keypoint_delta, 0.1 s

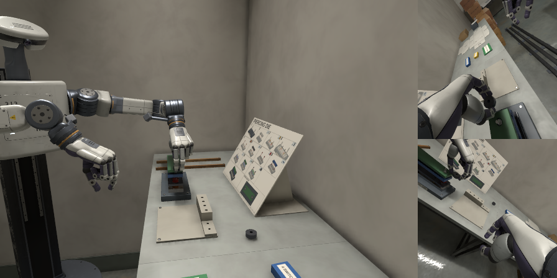R -276 269 640, 5 100 1, 99 -5 14, 8, tips 15 30 124, 15 63 125, 7 43 74, -10 40 66, -22 39 59. L -112 296 884, 0 100 0, -33 0 94, 25, tips 15 -28 124, 24 -67 125, 7 -68 125, -10 -42 56, -22 -42 51. Base. Camera 1209, 0 22 98, 100 0 0

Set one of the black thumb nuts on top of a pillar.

R500500500504499501495500499t500500500i500500500m500500500r500500499l500500500 L488480533504500486494500513t501493498i499504499m500504499r500500501l501501501 B500500500
